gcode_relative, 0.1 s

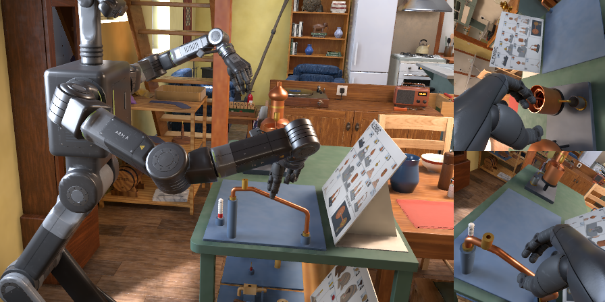R 533 -214 152, -21 9 -97, 7 99 8, 24, tips 15 27 124, 24 66 125, 6 66 125, -10 41 66, -21 39 59. L 424 449 302, 29 14 -95, -52 85 -3, 36, tips 15 -21 124, 24 -72 126, 7 -72 126, -10 -40 66, -21 -39 60. Base. Camera 463 -1359 609, -5 95 -30, 100 6 3

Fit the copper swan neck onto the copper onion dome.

T1 G91 G1 X-0.7 Y0.1 Z-3.8 A0.0 B0.0 C0.0 S23.7
